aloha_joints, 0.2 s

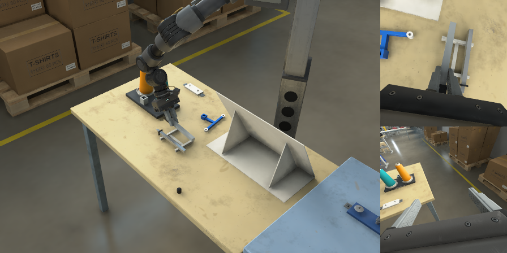R joints 6 61 -51 110 4 -5 -141, 462 -277 251, 69 58 -42, 68 -73 10, 110. L joints 55 33 -113 57 -70 -4 90, 341 457 56, -45 25 -86, 51 86 -1, 15. Torso joints 940. Camera -158 1782 1211, 23 -73 -64, -95 -31 1
[0.952, 0.576, -1.969, 0.987, -1.224, -0.076, 1.569, 0.14, 0.099, 1.065, -0.894, 1.928, 0.062, -0.081, -2.462, 1.00, 0.940]

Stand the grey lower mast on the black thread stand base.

[1.035, 0.742, -1.913, 1.296, -1.122, -0.154, 1.624, 0.00, 0.099, 1.066, -0.894, 1.927, 0.062, -0.079, -2.461, 1.00, 0.940]
